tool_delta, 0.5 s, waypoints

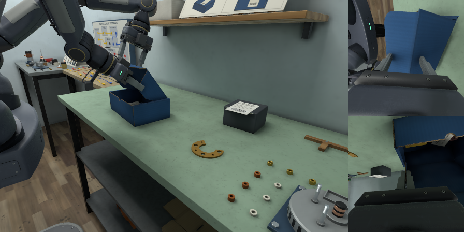R -120 174 694, 64 63 45, -55 -4 83, 2. L -169 108 787, -32 92 -24, 74 40 55, 76. Base. Camera 315, 0 38 93, 100 0 0

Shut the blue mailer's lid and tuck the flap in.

R500500501500500500523 L500501501500500500499 B500500500
